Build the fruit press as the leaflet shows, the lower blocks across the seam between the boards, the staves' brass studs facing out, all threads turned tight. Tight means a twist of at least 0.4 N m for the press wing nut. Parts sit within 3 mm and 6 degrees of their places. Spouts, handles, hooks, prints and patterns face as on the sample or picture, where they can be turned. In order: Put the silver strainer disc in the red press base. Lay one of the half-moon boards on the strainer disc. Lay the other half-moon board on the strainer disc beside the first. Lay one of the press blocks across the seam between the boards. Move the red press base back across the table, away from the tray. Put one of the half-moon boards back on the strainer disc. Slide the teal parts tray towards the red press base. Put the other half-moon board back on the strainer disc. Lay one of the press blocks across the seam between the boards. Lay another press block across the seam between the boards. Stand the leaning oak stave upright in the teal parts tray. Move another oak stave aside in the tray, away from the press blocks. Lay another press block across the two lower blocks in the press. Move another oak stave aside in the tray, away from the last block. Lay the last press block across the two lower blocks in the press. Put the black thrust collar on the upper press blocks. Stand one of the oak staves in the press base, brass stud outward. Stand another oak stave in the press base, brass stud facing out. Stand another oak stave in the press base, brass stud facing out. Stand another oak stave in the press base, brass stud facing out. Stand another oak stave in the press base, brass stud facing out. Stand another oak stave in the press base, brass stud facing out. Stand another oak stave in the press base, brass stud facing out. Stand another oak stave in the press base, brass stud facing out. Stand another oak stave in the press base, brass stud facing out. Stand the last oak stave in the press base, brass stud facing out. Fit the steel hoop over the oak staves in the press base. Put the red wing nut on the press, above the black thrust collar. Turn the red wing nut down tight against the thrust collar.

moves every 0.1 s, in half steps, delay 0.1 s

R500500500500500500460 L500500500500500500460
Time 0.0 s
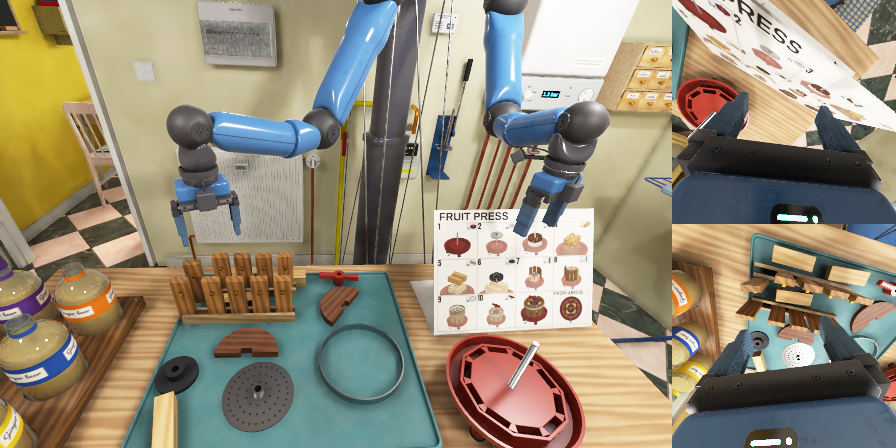C533 R439601388500600500588500547094e494556445 L617593398500600500588500547094e620552476

R510500504500500500460 L500496497501508501460
R524502510500500500460 L501490493504520501460
R545506517500500500460 L504488487507536501500
R562510522500500500460 L506490483508552503460
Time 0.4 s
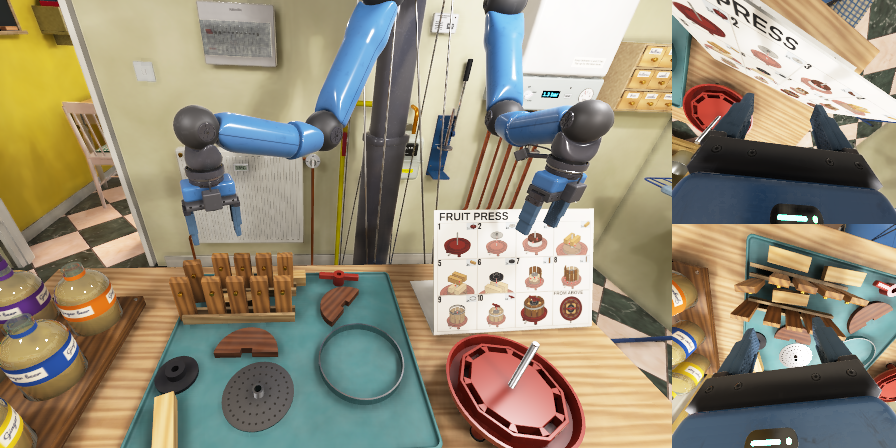C533 R443601389500600500588500547068e495557446 L617592397499600502593500537073e621551474

R582516528500500500469 L506490480511562503500
R599518534 L506490480516570501500
R608516536 L507488482516572499500
R609510538 L507486484514572497500
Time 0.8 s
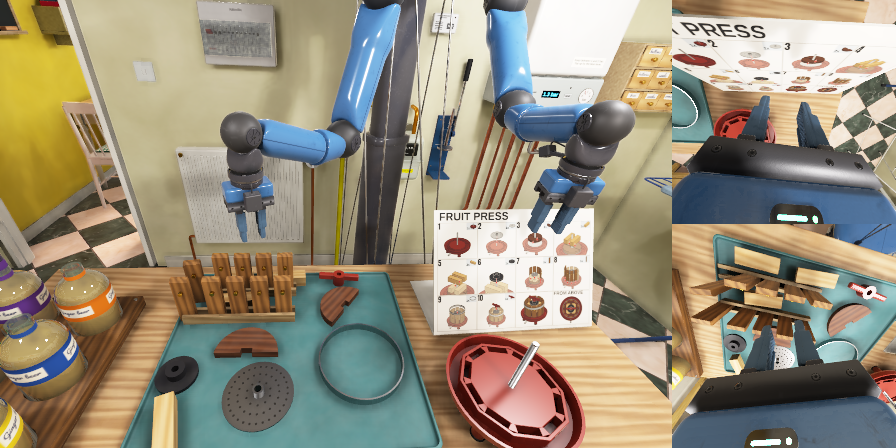C533 R462605396499600500588501547030e508565456 L618590392501599512599500489040e621543466

R612506538 L506484489513572496500
R613504534 L506480491513572493500
R615504529 L506478497511572491500
R613504525 L504476499510572490500
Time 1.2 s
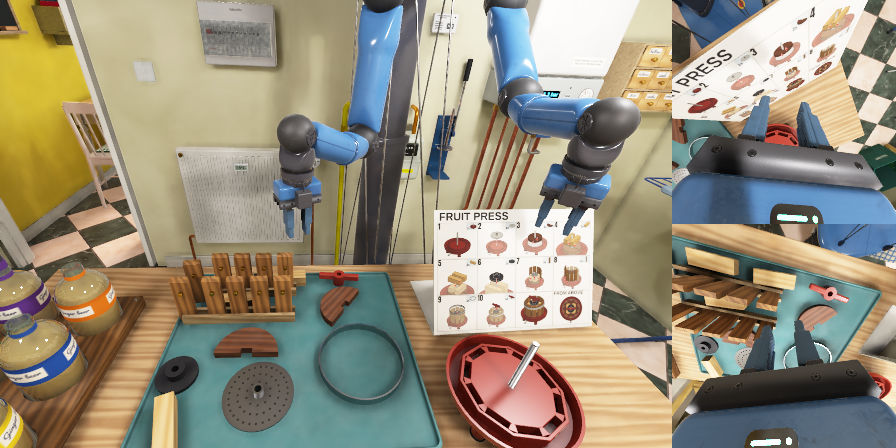C533 R486606404499600500588501547030e522570470 L620586390514597518579500439040e618535459

R613502522 L504480504508572489500
R615500521 L503480506507574487500
R616500525 L503480508506574486500
R615500532 L503482511503572486500
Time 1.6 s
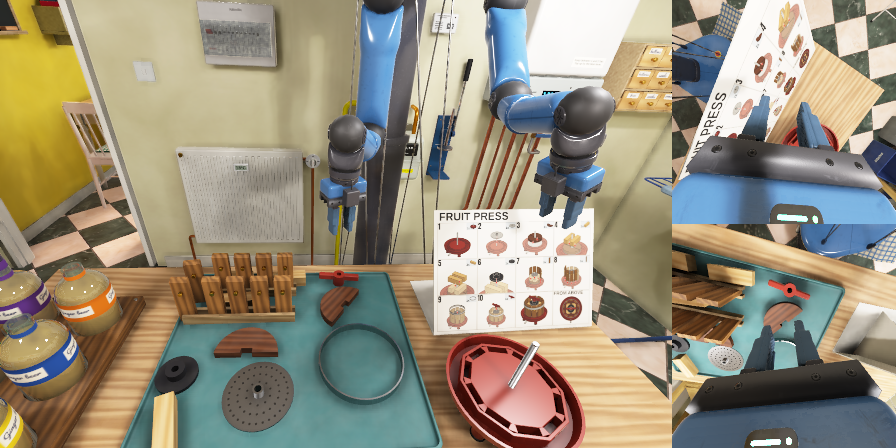C533 R511607409499600500588501547030e528571483 L620581391531594511535500406040e614537461

R605500545 L501486513501572484500
R592498558 L501490516500574483500
R574496562 L500496517497568486500
R554496559 L497504517497560489500
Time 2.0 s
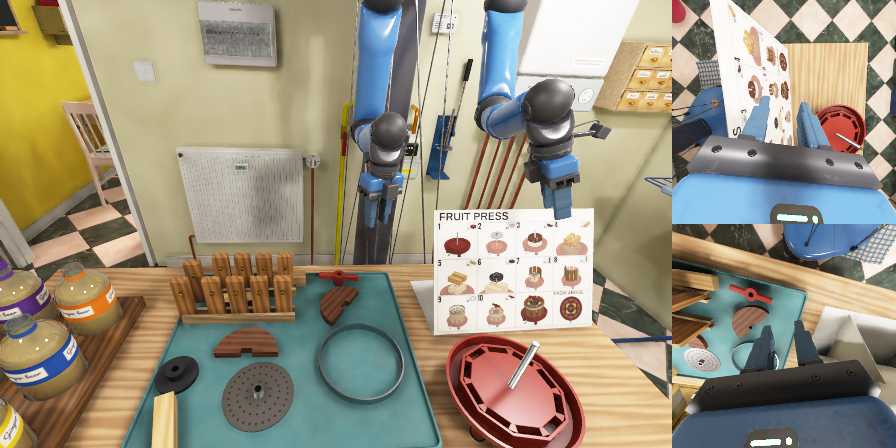C533 R533606420499600500588501547030e527570495 L621579394543590491480499402040e611548472

R537498548 L496508513499546490500
R524500530 L497510508499528493500
R514502514 L499508504499514496500
hold
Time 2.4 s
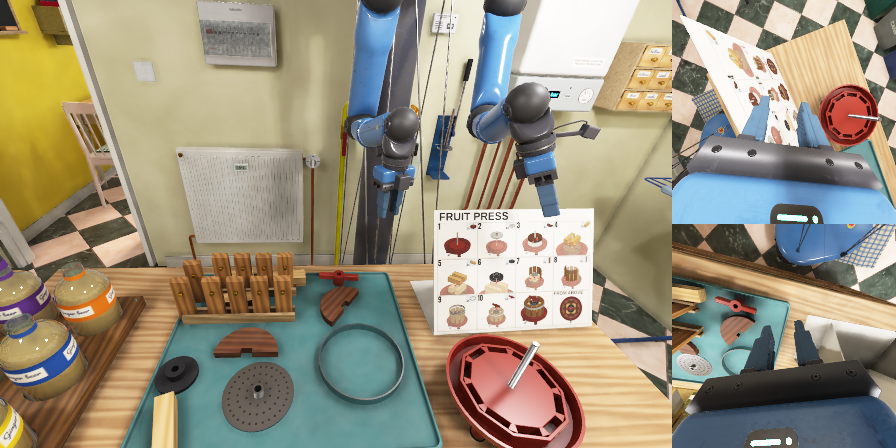C533 R540606429500600500588501547030e522567504 L620580396544587476452500412040e612556483

hold
hold
hold
B500499496
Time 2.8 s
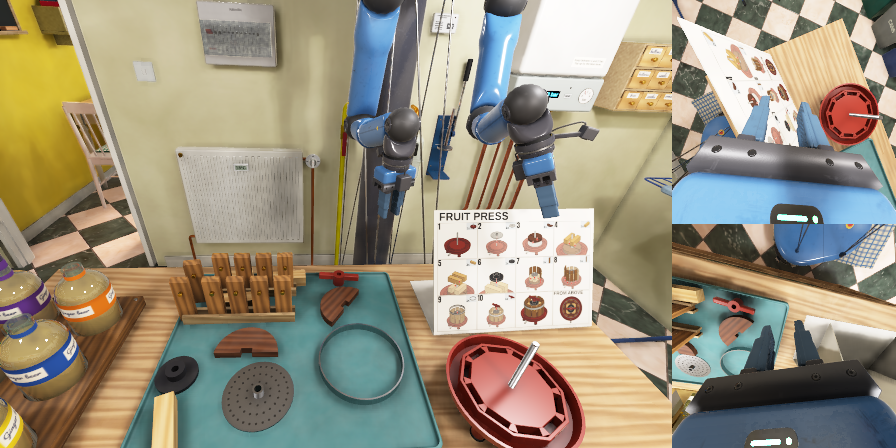C533 R540606429500600500588500547030e522567505 L620581396544586476452500413040e612557484

B499497486
B499494471
B498491458
L493500499500500500500 B497488447
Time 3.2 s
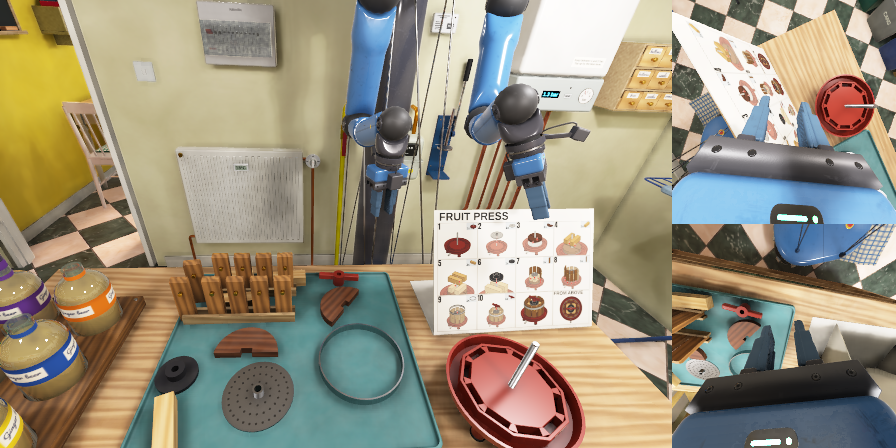C533 R534606431500600500591500541030e520567506 L611581393542587473446500416040e609557482

B497487438
L496498501 B497486431
B496485428
B496485429
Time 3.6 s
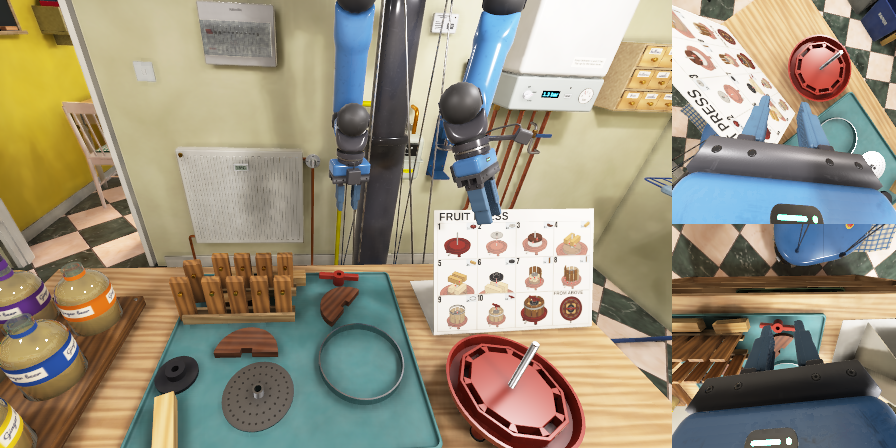C533 R509606437500600500597500523030e512567514 L578581385536587465431500428040e595557473

B496486431
B496487436
B497488445
B498491457
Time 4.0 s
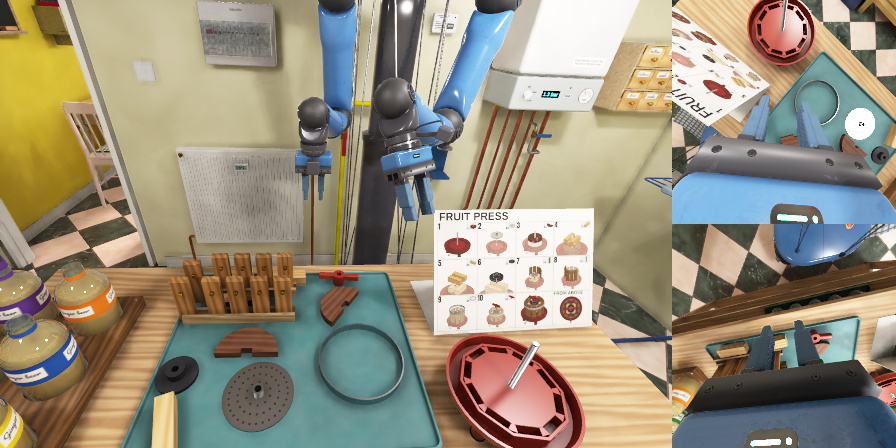C533 R487606450500600500600500502030e505567524 L543581385528587459418500443040e577557467

B499494469
B499496482
B500498491
B501498488
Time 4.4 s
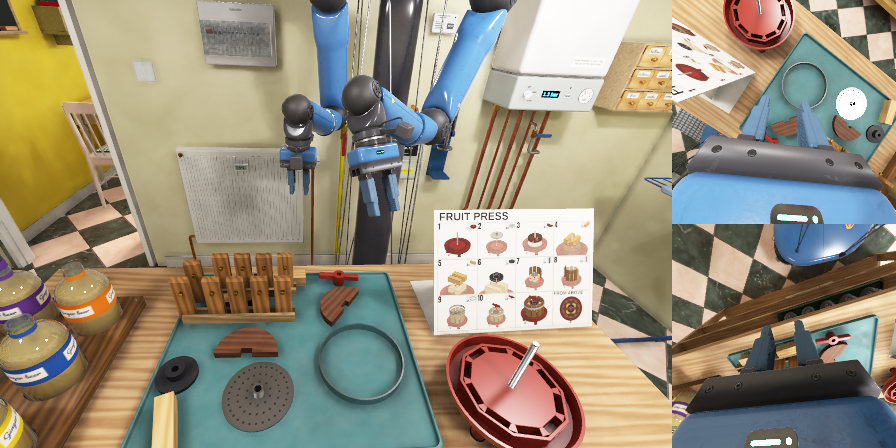C533 R478606456500600500600500494030e502567530 L529581386525587457413500450040e568557465

B502495475
B503491461
B504489448
B504487439
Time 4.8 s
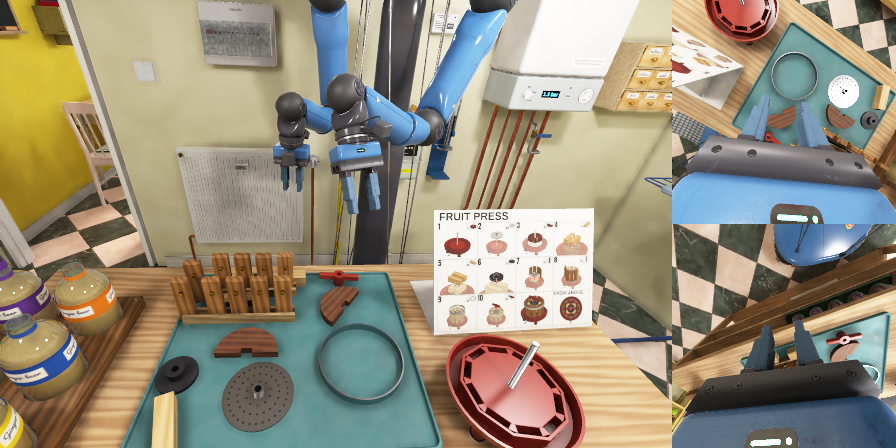C533 R471606462500600500599500485030e500567532 L516581388520587455409499458040e562557464

B504485432
B505485428
B505485428
B504486430
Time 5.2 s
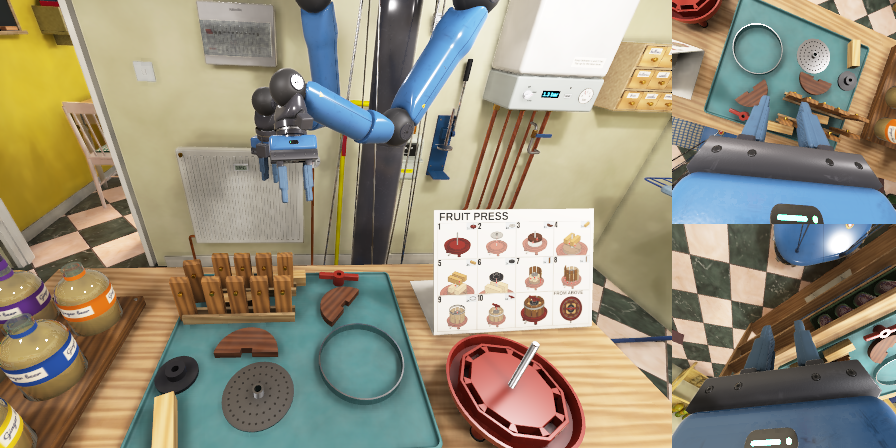C533 R452606478500600500594500465030e497567541 L480581397511587451402500478040e543557461

B504487436
B503489444
B503490454
B502493467
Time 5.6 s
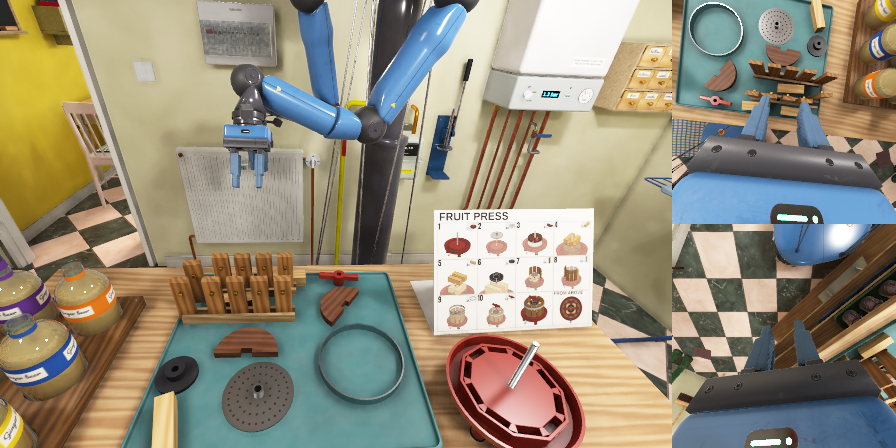C533 R440606496500600500585500448030e495567550 L452581411502587450400500497040e525557462

B502496481
B501499492
B502499489
B504497476
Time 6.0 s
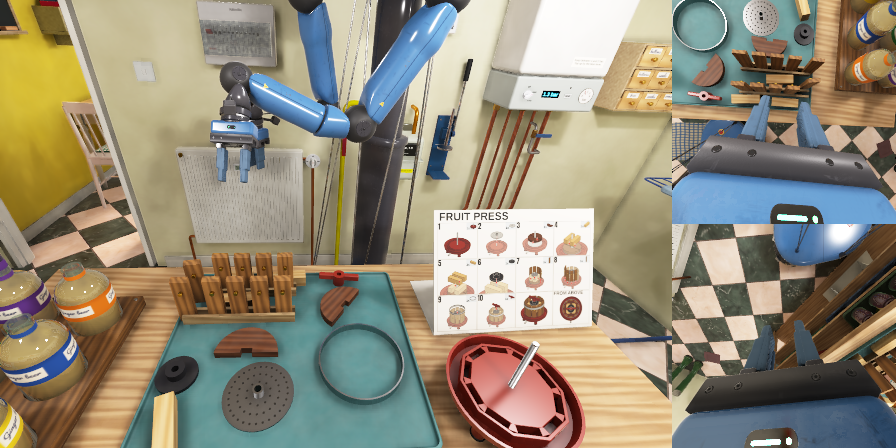C533 R437606502500600500582500443030e495567553 L444581416499587450400500502040e519557464

B506494461
B508492450
B510491440
B512490432
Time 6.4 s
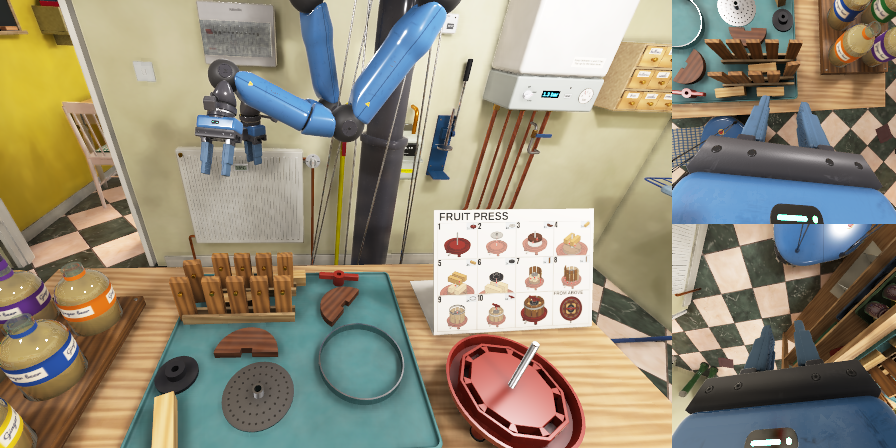C533 R432606513500600500574500433030e496567556 L428581427492587451401500515040e509557465

B512489428
B511490428
B510490430
B510491435
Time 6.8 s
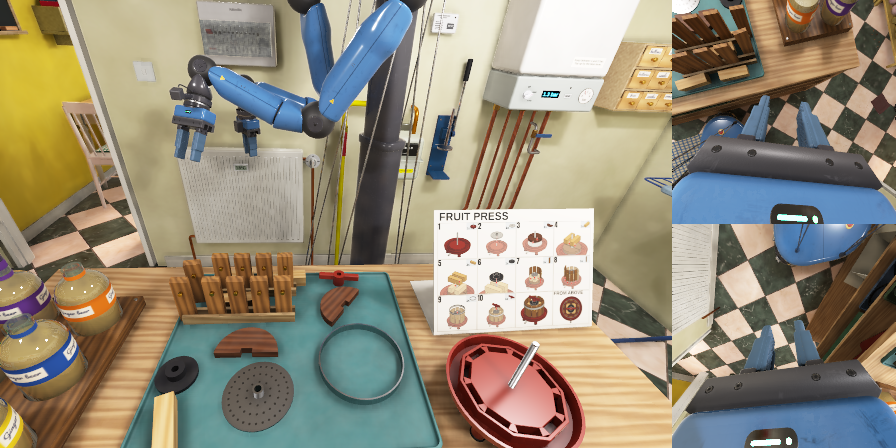C533 R425606534500600500558500419030e497567562 L402581451482587454407500536040e491557470

B509492443
B508494453
B506495466
B504497480
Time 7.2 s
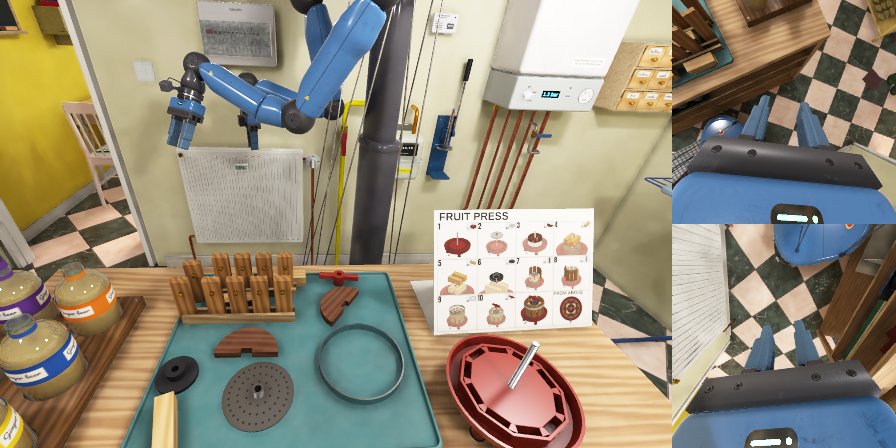C533 R423606551500600500544500410030e499567566 L387581472474587457414500551040e477557477

hold
hold
L510504482500492500500 B500500500
L514512466500480500500
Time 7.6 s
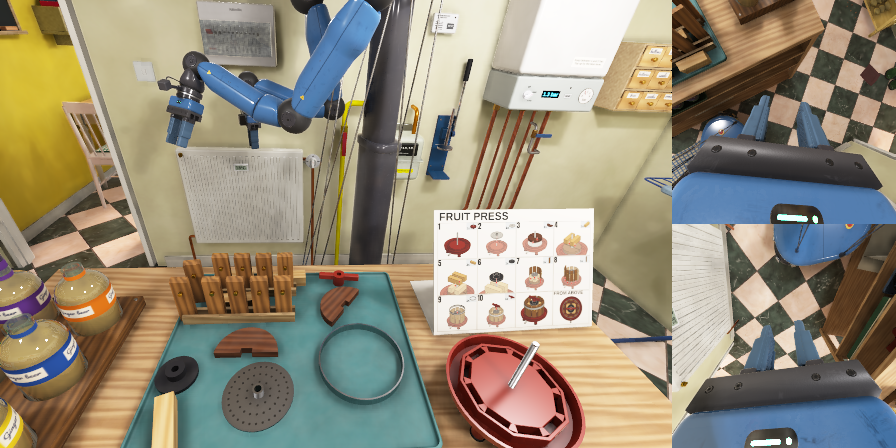C533 R423606553500600500542500409030e499567567 L386581474474587458415500552040e474557478

L514524449500464500500
L512536433500450500500
L514544421500436500500
L518548414500426500500
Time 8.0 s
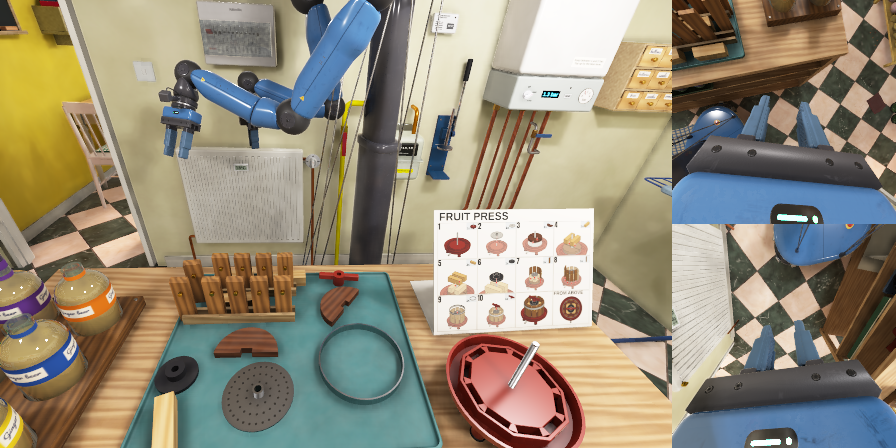C533 R423606553500600500542500409030e499567567 L389587462488587452403500524040e473557475

L524548416500422500500
L528544421500420500500
L532540428500420500500
L535538433500420500500
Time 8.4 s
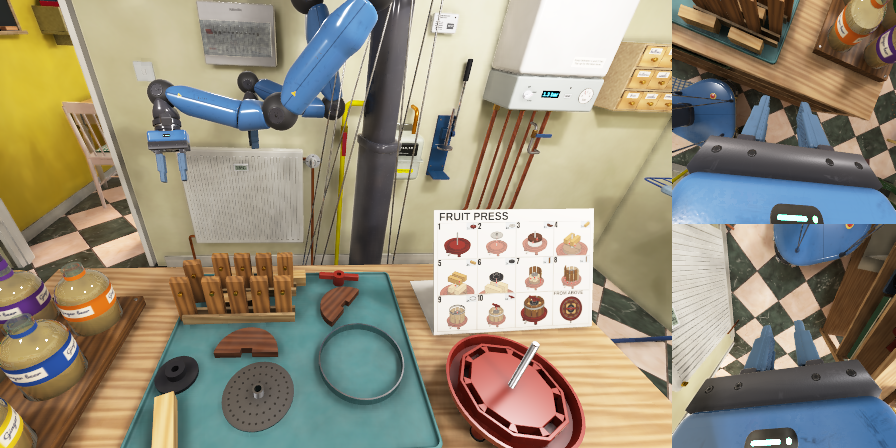C533 R423606553500600500542500409030e499567567 L395598444518587454407500464040e465552469

L538534439500420500500
L541530442499420501500
L542526446499422501500
L542524449500422500500
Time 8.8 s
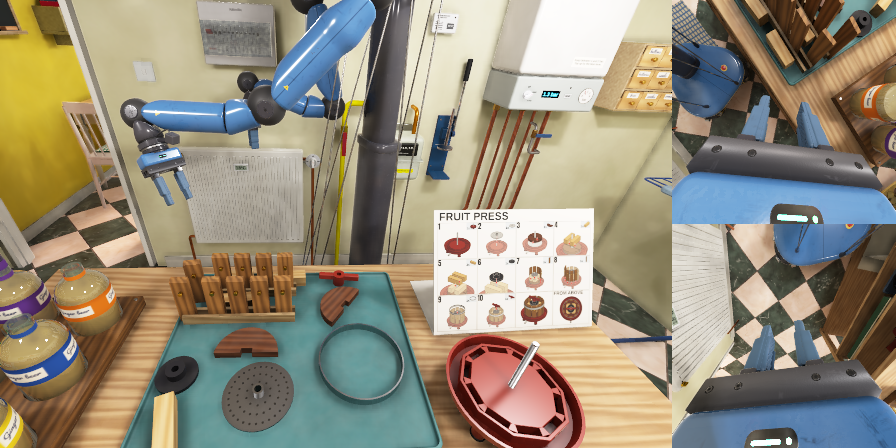C533 R423606553500600500542500409030e499567567 L404605431541587472444500417040e459546458

L541520450500420500500
L541518450500420500500
L542516452500420500500
L539514452499420501500
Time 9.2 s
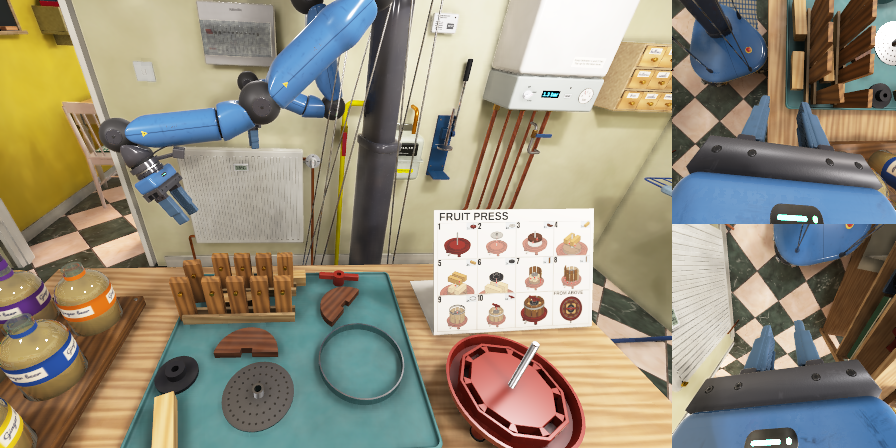C533 R423606553500600500542500409030e499567567 L413610420550586501501500400040e457542446

L538512453499420501500
L538512453500420500500
L535510453500422500500
L534508455500424500500
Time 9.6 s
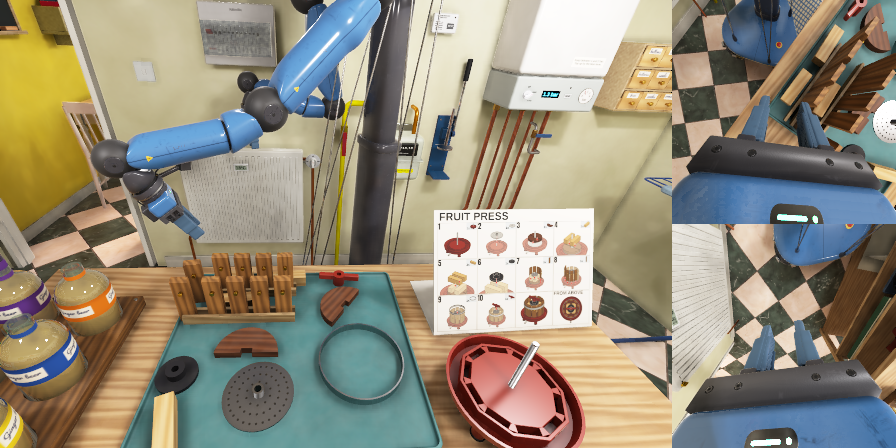C533 R423606553500600500542500409030e499567567 L421613409541587529559500419040e464543433

L532506453500422500500
L532506450500422500500
L534506449500420500500
L534504446500420500500
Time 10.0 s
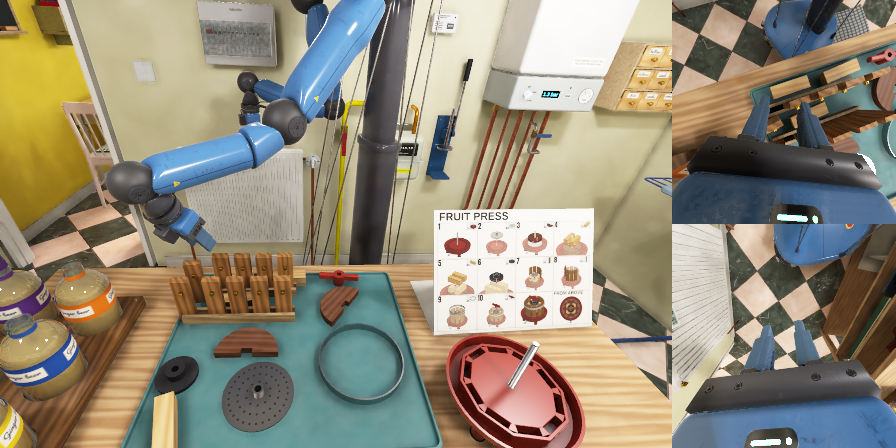C533 R423606553500600500542500409030e499567567 L429614399517587547594500466040e475548425

L532504445499420499500
L532504442499420499500
L532506442500420500500
L534506440500420500500
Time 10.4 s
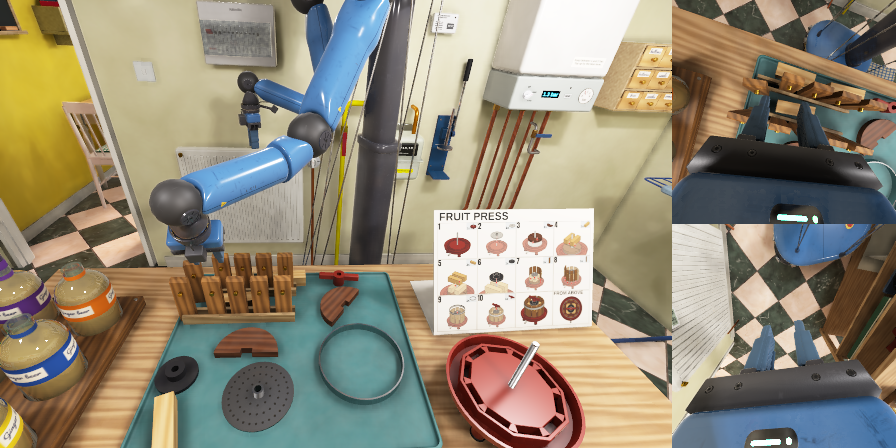C533 R423606553500600500542500409030e499567567 L436615386487587548596500527040e488554422

L535506439500422500500
L535506439499424499500
L537508438499424499500
L539508432500422500500
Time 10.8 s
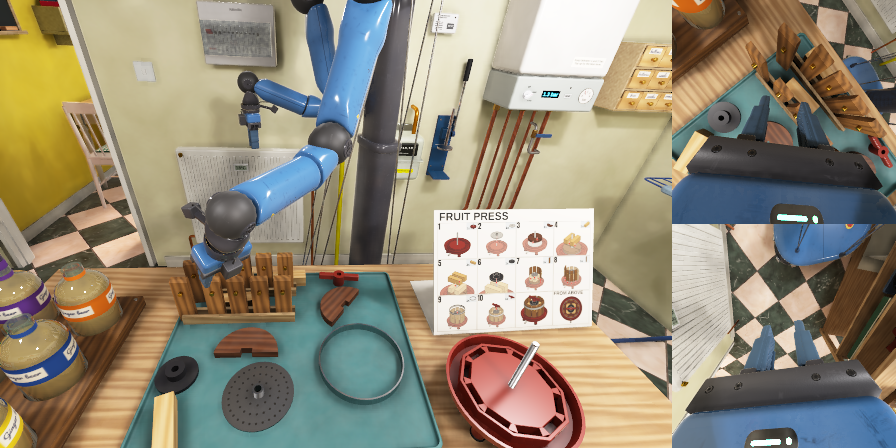C533 R423606553500600500542500409030e499567567 L444617372462587532564499577040e500559425

L542512429500418500500
L546516428499418499500
L551520426499420499500
L551524426497420500500
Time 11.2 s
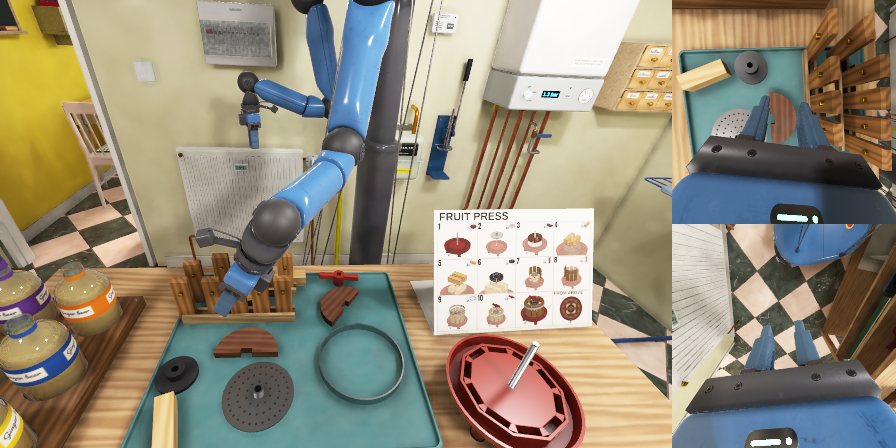C533 R423606553500600500542500409030e499567567 L454620357451587505508499600040e508563429

L552532428499420499500
L553540429500422500500
L555556433500422500500
L552570442499424499500
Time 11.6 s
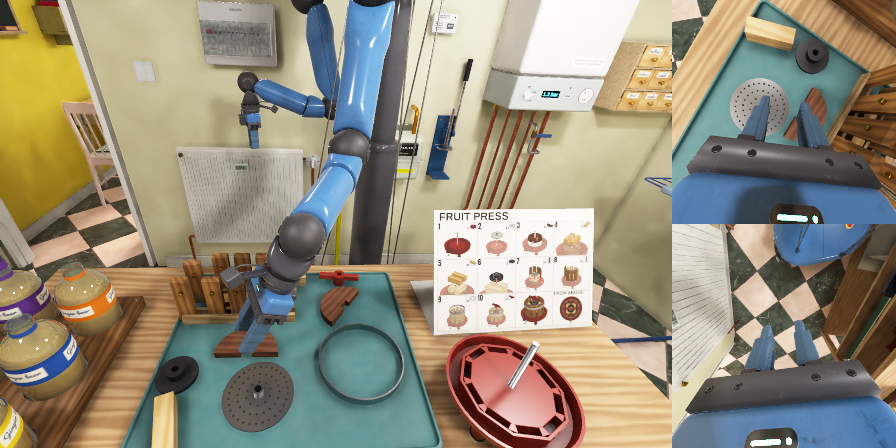C533 R423606553500600500542500409030e499567567 L466627341456587476450499587040e512564432

L538572456499436499500
L524566473499450499500
L513548487499468499500
L506530497499482499500
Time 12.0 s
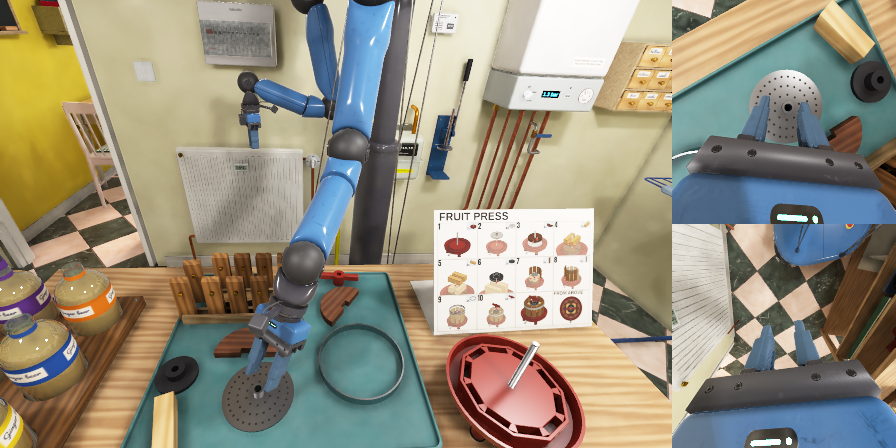C533 R423606553500600500542500409030e499567567 L474642333471587459418499557040e511563429

L500516500500492497500
L500506500501496499500
hold
L501502501500500500500
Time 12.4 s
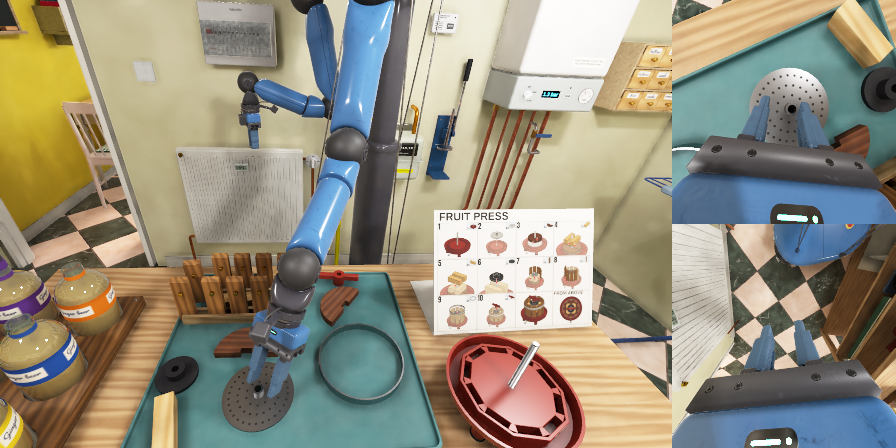C533 R423606553500600500542500409030e499567567 L474645332474587458414499551040e510562428

hold
L499500501
hold
hold
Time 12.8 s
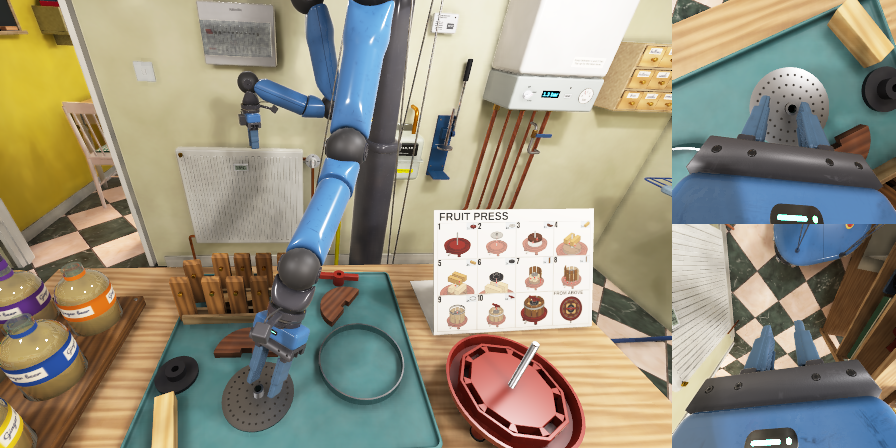C533 R423606553500600500542500409030e499567567 L474645332474587458414500551040e510562428

L484500501500502500500
L472504503
L480518503499502499500
L493530501
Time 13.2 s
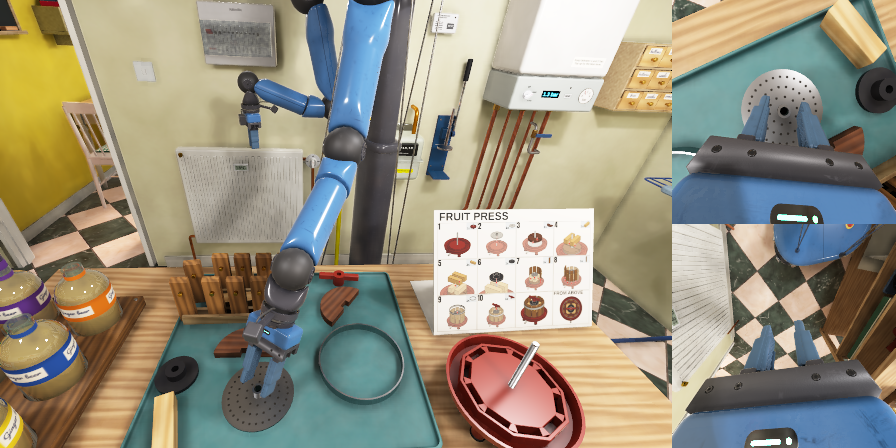C533 R423606553500600500542500409030e499567567 L470646333474587458415500552040e508562427

L499528501
L500516500
L501508501
hold
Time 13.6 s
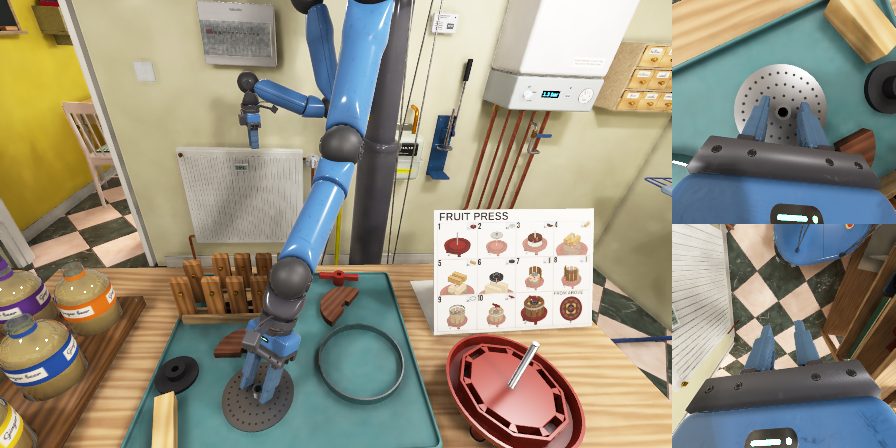C533 R423606553500600500542500409030e499567567 L470651333474587457415500553040e507560423

hold
L500500500500500500460
L500500500
hold
hold
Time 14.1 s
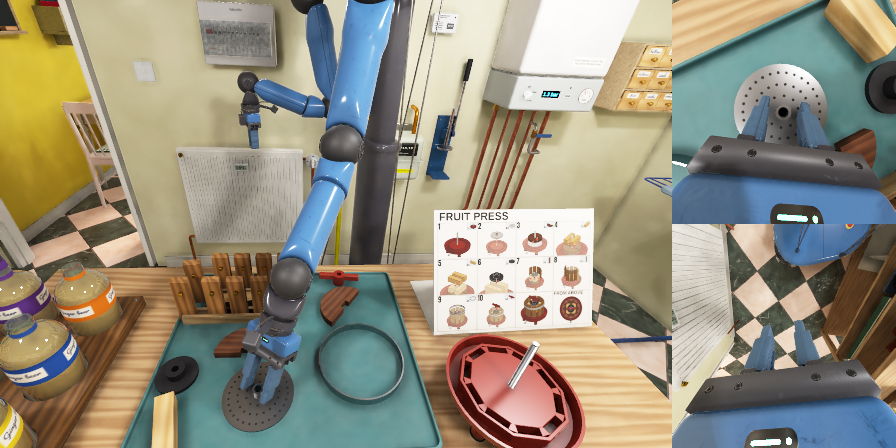C533 R423606553500600500542500409030e499567567 L470652333474587457415500553034e507559423

hold
hold
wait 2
L500488500
L506476500
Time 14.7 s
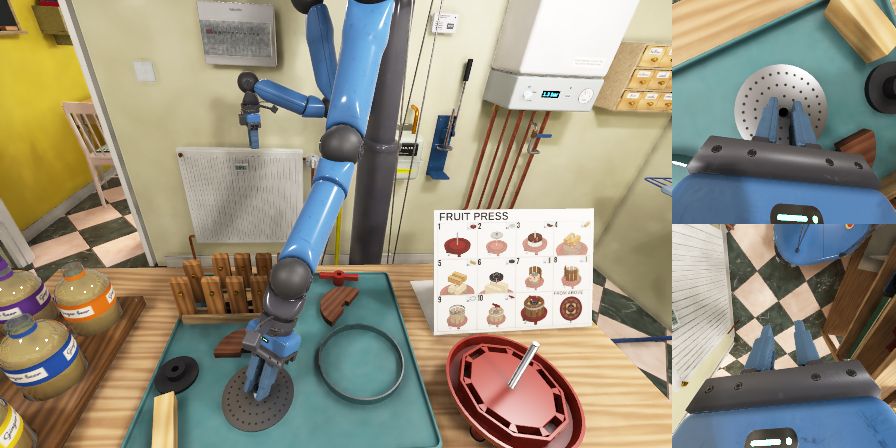C533 R423606553500600500542500409030e499567567 L470652333474587457415500553020e507559423

L520468503499500501500
L540466508
L562458511
L579450514
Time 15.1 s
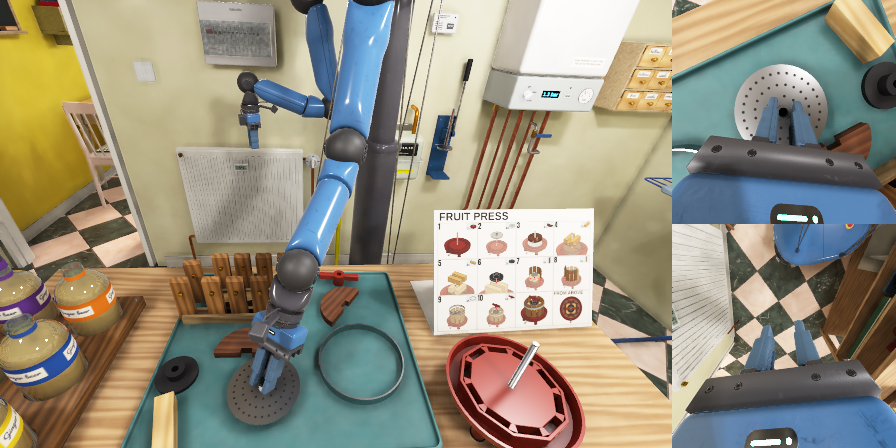C533 R423606553500600500542500409030e499567567 L474646334474587457415500553020e510563429

L595446518
L605444519500498500500
L612446518500490500500
L613448517500478500500
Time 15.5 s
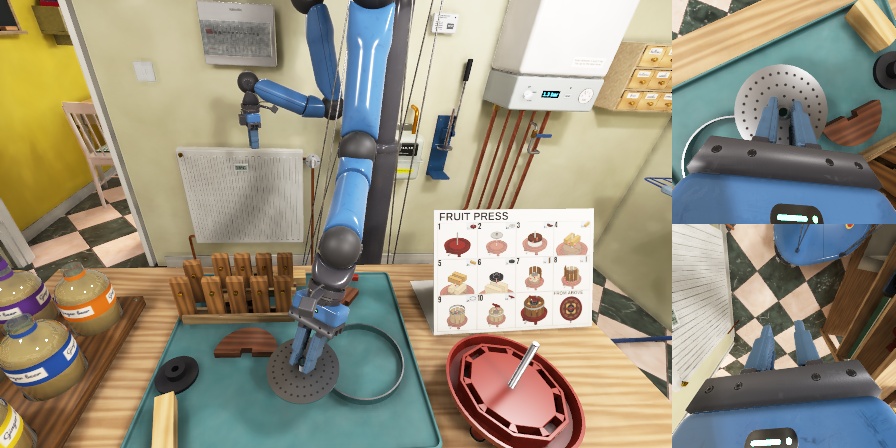C533 R423606553500600500542500409030e499567567 L495634338474586457415500552020e518568441

L615446515500468500500
L616446517500462500500
L616448519501458499500
L617452521501456499500
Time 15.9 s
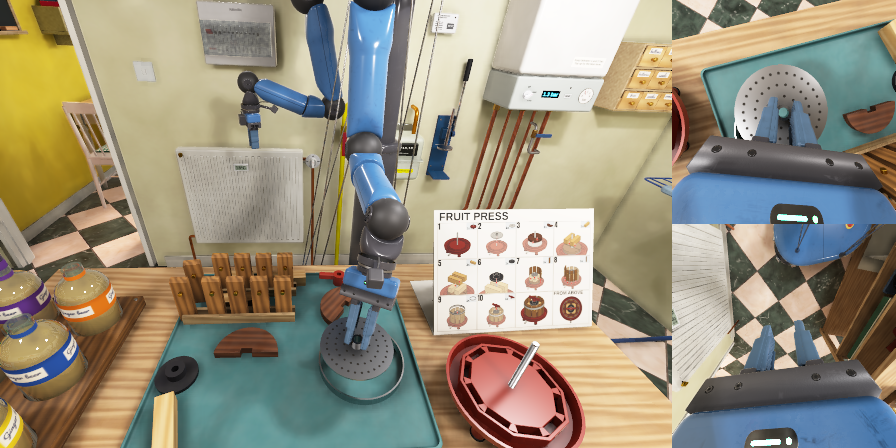C533 R423606553500600500542500409030e499567567 L519623342483586453406499533020e522569449

L619452522500454500500
L620452524500454500500
L616456525499458499500
L610460525499464499500
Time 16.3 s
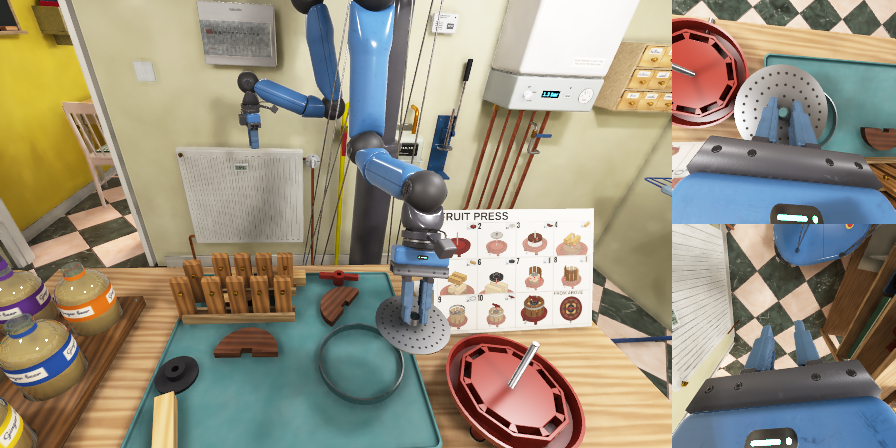C533 R423606553500600500542500409030e499567567 L545612347499587450400499500020e524570453

L596466522501470499500
L579472517501476499500
L554482511500486500500
L533492507500492500500
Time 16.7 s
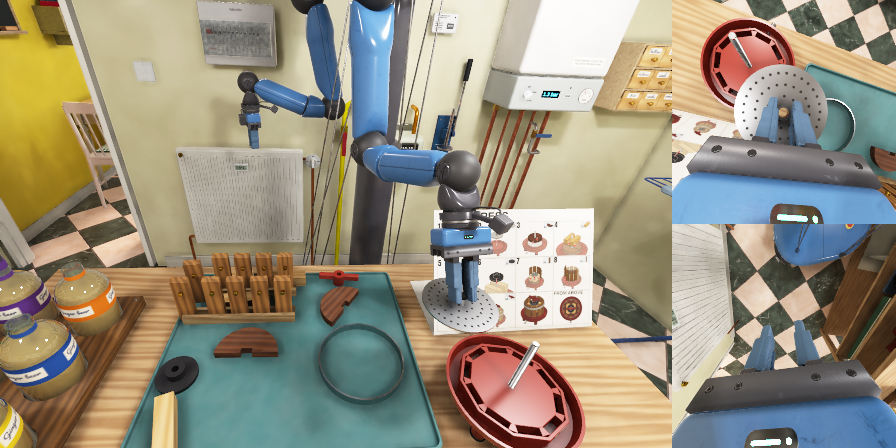C533 R423606553500600500542500409030e499567567 L566605353511587451403500478020e526570452

L517498503
hold
hold
hold
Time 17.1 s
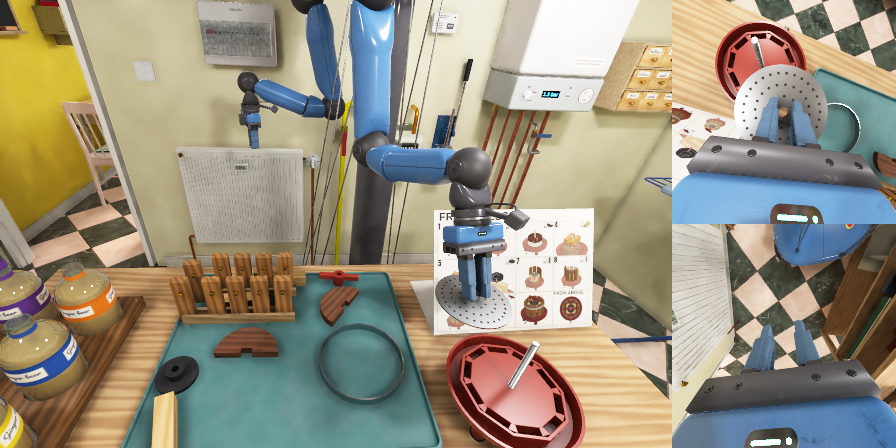C533 R423606553500600500542500409030e499567567 L570604354513587452403500474020e527569452

hold
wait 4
L511494491
L524490479
L538486464
